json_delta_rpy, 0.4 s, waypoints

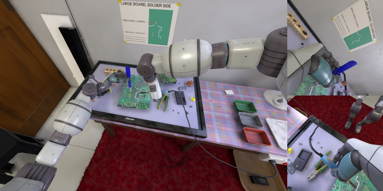R 702 -97 755, 60 -25 -76, -79 -4 -61, 12, tips 20 42 152, 30 75 154, 5 75 154. L 805 108 784, 6 -100 -1, -97 -6 24, 23, tips 21 -37 153, 29 -82 154, 6 -77 155. Base. Head 0 52. Camera 231 0 1315, 62 0 -78, 0 -100 0

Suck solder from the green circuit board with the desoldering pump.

{"right": {"position": {"x": 90.0, "y": 9.9, "z": 0.0}, "rotation": {"roll": -1.7, "pitch": -0.1, "yaw": 0.1}, "grip": 0.00, "thumb": {"thumb_x": 3.9, "thumb_y": 27.9, "thumb_z": -11.0}, "index": {"index_x": -0.4, "index_y": -18.5, "index_z": -7.2}, "middle": {"middle_x": 0.7, "middle_y": -10.6, "middle_z": -4.7}}, "left": {"position": {"x": 80.0, "y": -5.1, "z": 0.0}, "rotation": {"roll": 0.1, "pitch": -13.4, "yaw": 1.6}, "grip": 0.07, "thumb": {"thumb_x": -0.5, "thumb_y": -3.0, "thumb_z": -0.9}, "index": {"index_x": 0.0, "index_y": 1.5, "index_z": 0.0}, "middle": {"middle_x": 0.0, "middle_y": 1.5, "middle_z": -0.5}}, "base": {"forward": 0.1, "left": 0.0, "turn_left": 0.0}}
